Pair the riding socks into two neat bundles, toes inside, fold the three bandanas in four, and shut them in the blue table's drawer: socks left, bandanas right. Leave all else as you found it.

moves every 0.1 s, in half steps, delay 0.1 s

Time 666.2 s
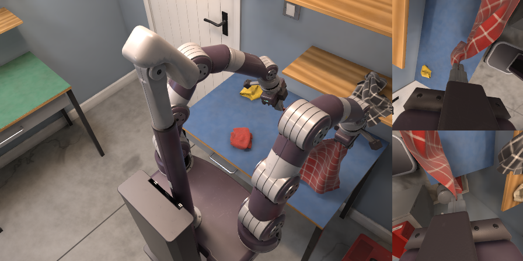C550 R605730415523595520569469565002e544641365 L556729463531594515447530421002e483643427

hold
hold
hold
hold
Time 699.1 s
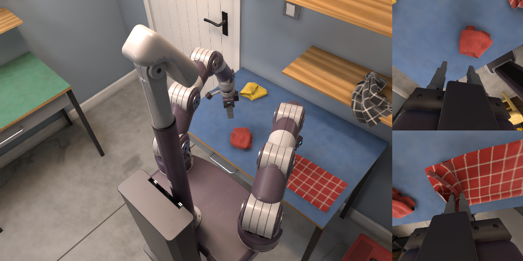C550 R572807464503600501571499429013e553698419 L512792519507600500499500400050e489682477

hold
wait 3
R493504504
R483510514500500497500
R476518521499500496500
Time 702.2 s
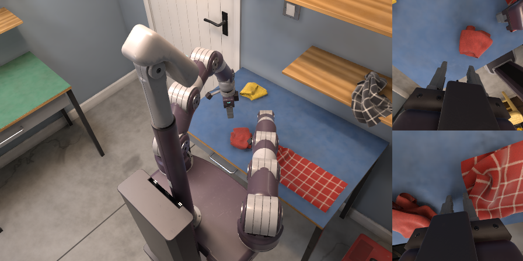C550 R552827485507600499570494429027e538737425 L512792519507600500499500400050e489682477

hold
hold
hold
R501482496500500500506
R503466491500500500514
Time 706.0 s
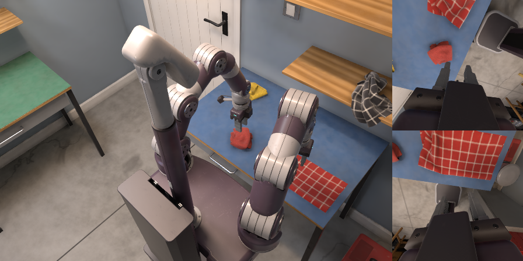C550 R570774432501600503591500457050e550660394 L523777483503600498443500418036e494663454

hold
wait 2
L499498499
R497500500 L497500500
hold
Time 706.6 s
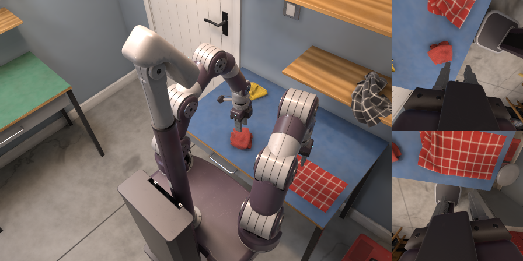C550 R570774432501600502590500457050e550660395 L523777483503600498443500418036e494663454

R499498499 L499498499
hold
hold
B502502496
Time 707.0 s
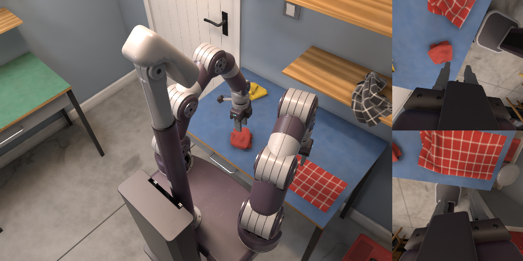C550 R570774432501600502590500457050e550660395 L522777483503600498443500418036e494663454

B507508484
B515516467
B523523451
B528528441
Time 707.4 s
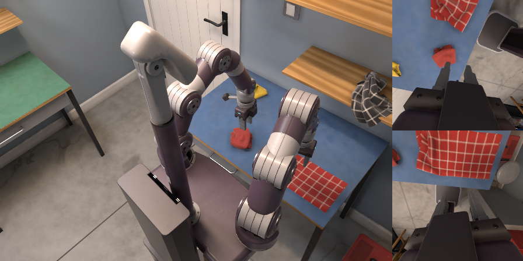C550 R575774431502600503586500449050e552660397 L532777486503600499435501424036e502663461

B530530436
B531530435
B528527440
B523523450
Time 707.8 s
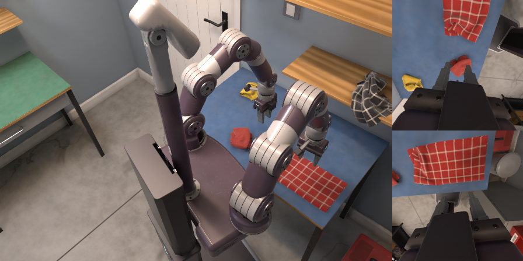C550 R586774432502600502575500434050e556660401 L554777494502600497422500437036e519663473

B516516465
B508508482
hold
hold
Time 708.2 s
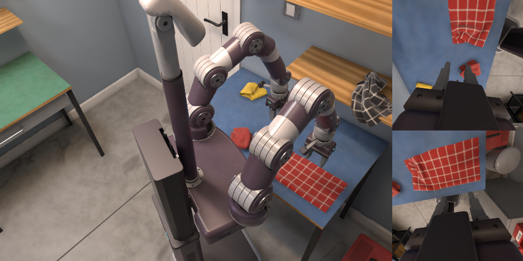C550 R590774430502600502570500429050e558660402 L563777494502600497418500443036e526662477

hold
hold
hold
hold
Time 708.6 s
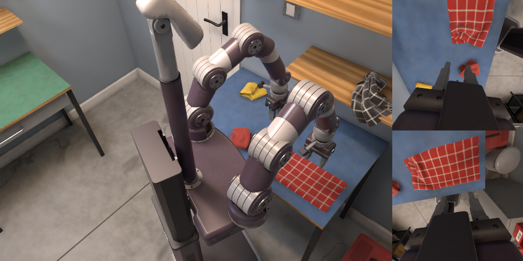C550 R589774430502600502570500429050e558660402 L562777494502600497418500443036e526663477

hold
hold
R499500497 L499500497
R498510499e502512501 L498510499e502512501
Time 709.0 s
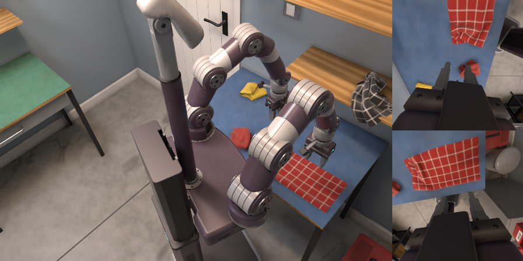C550 R589774430502600502570500429050e558660402 L562777494502600498418500443036e526663477

R498524499e500526500 L498524499e500526500
R498536499e500540500 L498536499e500538500
R499546497e504546502 L498546499e504546502
R499550497e505548504 L498550499e505548502
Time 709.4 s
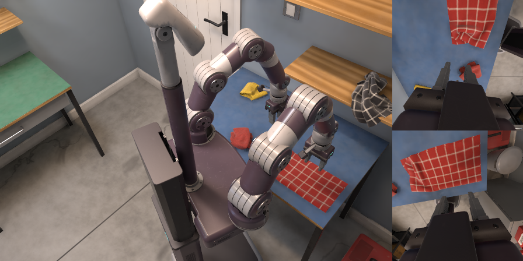C550 R589782430502600502570500429050e558668402 L562785494502600498418500443036e526670477

R498546499e505546504 L499546497e504546502
R498540499e502542501 L501538498e500542500
R498538499e500542500 L498538499e500542500
R498538499e500542500 L498538499e500542500
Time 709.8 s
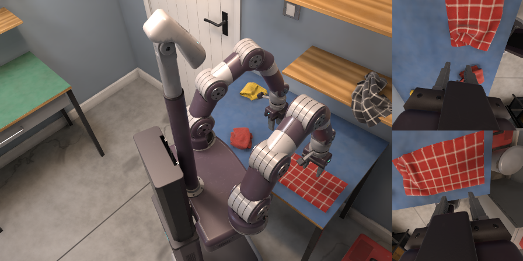C550 R589792430502600502570500429050e559677403 L562795494502600498418500443036e527680477

R498540499e500542500 L498538499e500542500
R499540497e500542500 L498538499e500542500
R499532497e497538497 L499534497e498538499
R498520499e495528496 L499520497e495528498
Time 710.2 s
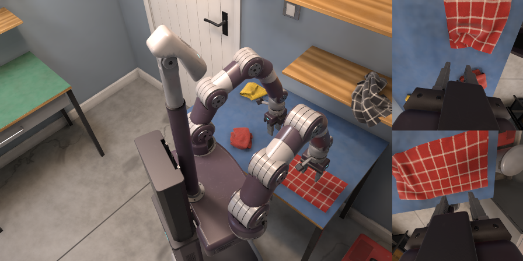C550 R589801430502600502570500429050e558686402 L562804494502600498418500443036e526689477

R498506499
hold
hold
hold
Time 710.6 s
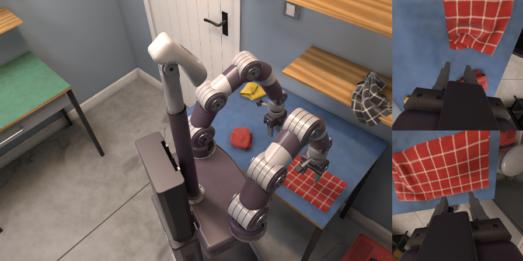C550 R589802430502600502570500429050e558688402 L562804494502600498418500443036e526690477

hold
E502502
E509509
E514514
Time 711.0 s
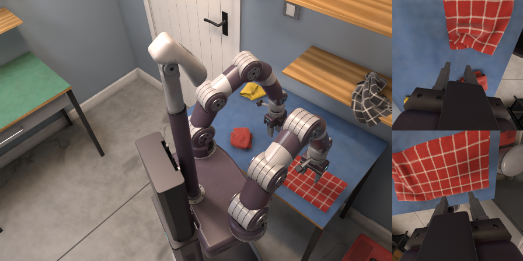C550 R589802430502600502570500429050e558688402 L562804494502600498418500443036e526690477

E512512
hold
hold
hold
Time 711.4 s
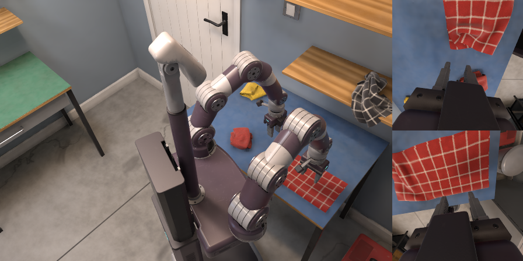C550 R589802430502600502570500429050e558688402 L562804494502600498418500443036e526690477

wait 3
L505508496502498496503
L512520490505496496496
L518530487506494492500
L521536486507492490500
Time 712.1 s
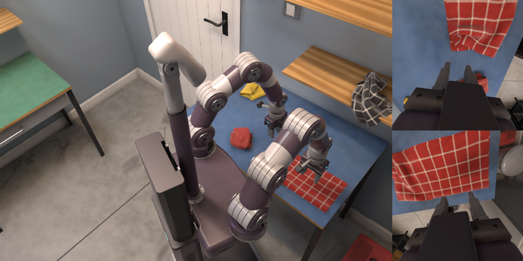C550 R589802430502600502570500429050e558688402 L564808493504600500419503441032e528693476

L519540485508492489500
L515542488508492489500
L512540490
L507536490502498496503
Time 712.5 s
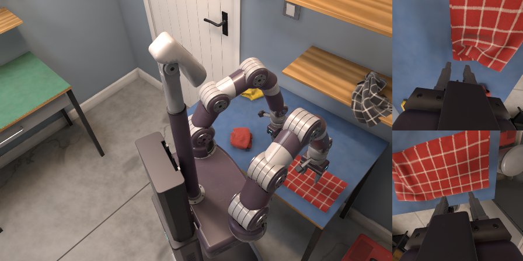C550 R589802430502600502570500429050e558688402 L568817490511599506423512437032e533699475

L505526494
L503516495
L499510497501500498496
L498502499
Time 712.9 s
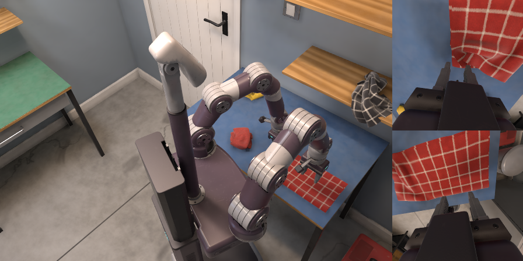C550 R589802430502600502570500429050e558688402 L570823489512599506424513437034e536702474

hold
hold
hold
hold
L499506502
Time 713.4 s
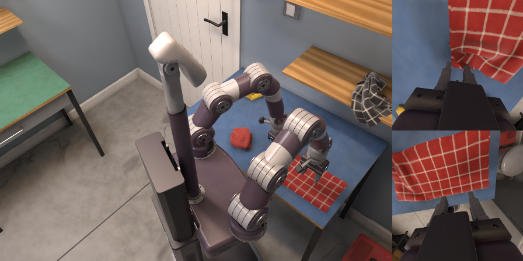C550 R589802430502600502570500429050e558688402 L570823489513599506424514437031e536702474

L497514505
L496516507
L497514505
L499508502
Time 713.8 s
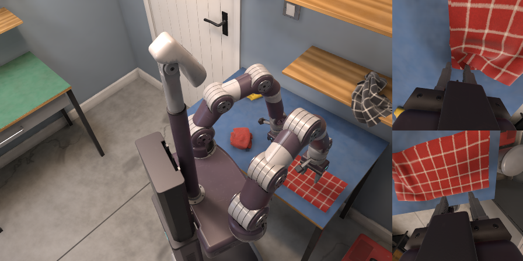C550 R589802430502600502570500429050e558688402 L569826491513599506424514437031e537705476

L498502499
hold
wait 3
L498500499
L500502500
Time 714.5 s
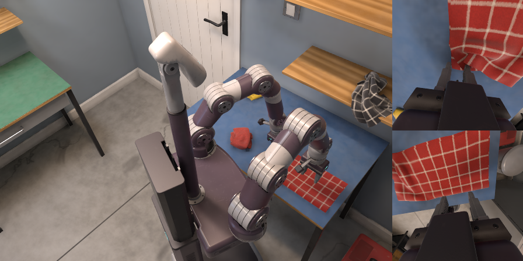C550 R589802430502600502570500429050e558688402 L569827491513599506424514437031e537706476

L500502500
L498502499
L498502499
hold
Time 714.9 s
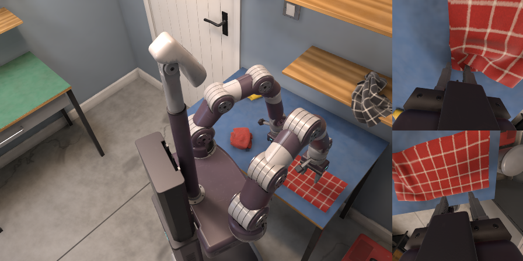C550 R589802430502600502570500429050e558688402 L569828491513599506424514437031e538706476

L500502500
hold
L500502500
hold
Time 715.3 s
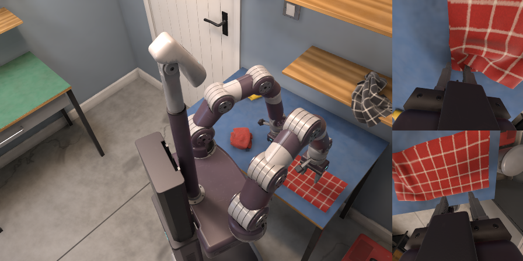C550 R589802430502600502570500429050e558688402 L569828491513599506424514437031e538707477

hold
hold
hold
L503500504
L509500509
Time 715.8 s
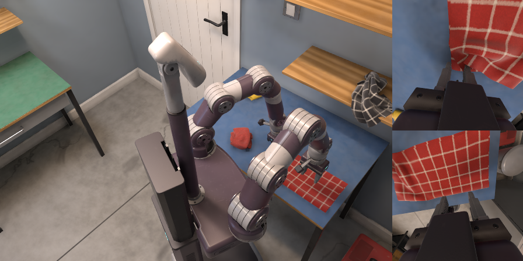C550 R589802430502600502570500429050e558688402 L570828491512599506424513437031e538707477

L510500512
L510500512
L510500512
L510500512
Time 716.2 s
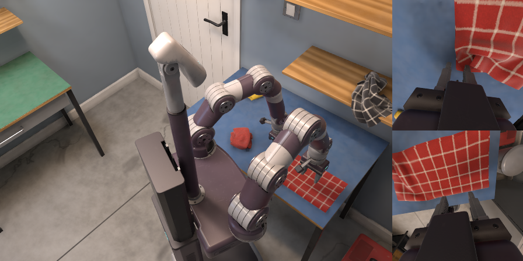C550 R589802430502600502570500429050e558688402 L572828494512599506424513437031e538708478

L510500512
L510500512
L508500511
L509498509
